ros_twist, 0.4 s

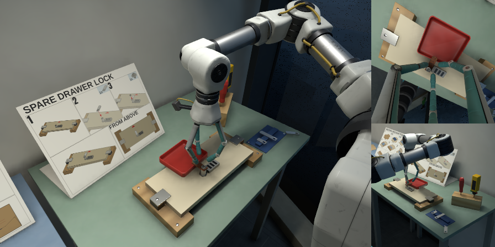R 425 -28 104, 0 1 -100, 0 -100 -1, 32, tips 0 -22 200, 20 12 200, -19 11 199. Base. Camera 83 406 625, 56 -59 -58, -71 -71 3

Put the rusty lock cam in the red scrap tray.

twist: {linear: {x: 0.001, y: 0.000, z: -0.029}, angular: {x: 0.00, y: 0.00, z: 0.00}}
gripper: {position: 0.031}
thumb: {thumb_x: 0.000, thumb_y: 0.000, thumb_z: 0.000}
index: {index_x: 0.000, index_y: 0.000, index_z: 0.000}
middle: {middle_x: 0.000, middle_y: 0.000, middle_z: 0.000}
cmd_vel: {linear: {x: 0.000, y: 0.000}, angular: {z: 0.000}}
